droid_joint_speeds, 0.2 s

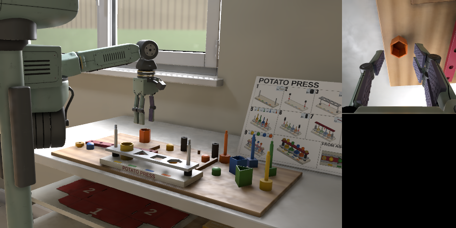R joints -63 103 80 85 78 100 64, 754 182 902, 0 0 -100, -100 -3 0, 53. Torso joints 573. Base. Camera -202 -748 1184, 75 63 -19, 65 -76 3

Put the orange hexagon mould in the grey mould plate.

[-0.02, -0.09, 0.07, 0.07, 0.07, -0.08, -0.02, 0.56, 0.000, 0.000, 0.000, 0.00]
